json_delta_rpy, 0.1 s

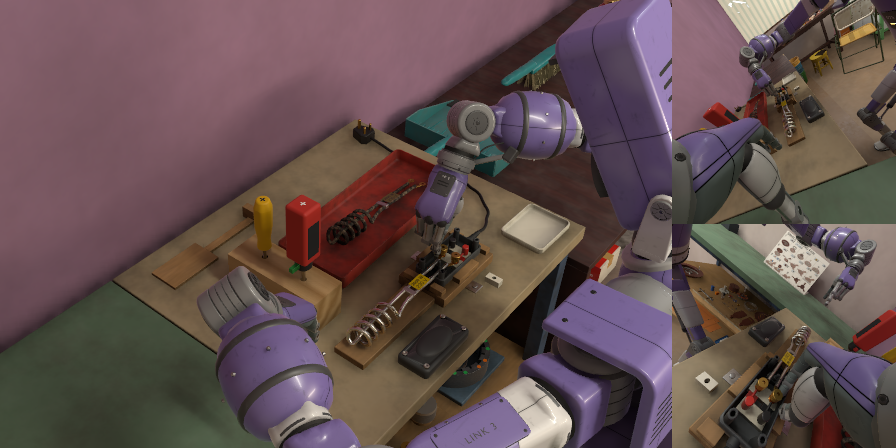R 488 -90 904, 1 0 -100, -19 98 -1, 2, tips 6 34 123, 16 57 125, 6 44 69, -10 41 61. L 436 324 983, 1 0 -100, -23 97 0, 66, tips 15 8 124, 16 -102 125, 6 -43 74, -10 -40 66. Base. Camera -154 909 1926, 51 -57 -64, -74 -68 2

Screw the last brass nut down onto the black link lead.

{"right": {"position": {"x": -0.3, "y": 0.5, "z": 0.3}, "rotation": {"roll": 0.2, "pitch": -0.1, "yaw": -11.0}, "grip": 0.00, "middle": {"middle_x": 0.0, "middle_y": 0.1, "middle_z": -1.0}, "ring": {"ring_x": 0.0, "ring_y": 1.0, "ring_z": -1.0}}, "left": {"grip": 0.68}}
